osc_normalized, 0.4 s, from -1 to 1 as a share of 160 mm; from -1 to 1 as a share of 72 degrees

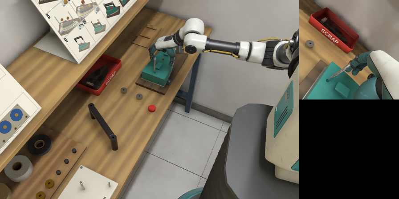R 450 -457 138, 6 0 -100, 99 -9 6, 67, tips 15 4 125, 24 85 126, 6 88 126, -10 40 66, -22 39 60. Base. Camera 248 431 1035, 17 -59 -79, -96 -29 1

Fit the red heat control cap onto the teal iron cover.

[-0.042, 0.514, -0.107, -0.031, -0.002, 0.069, -0.11, 0.000, 0.035, 0.000, 0.000, 0.011, 0.000, -0.001, -0.001, 0.002, 0.000, 0.000, 0.000, 0.000, 0.000, 0.000, 0.000, 0.000, 0.000]
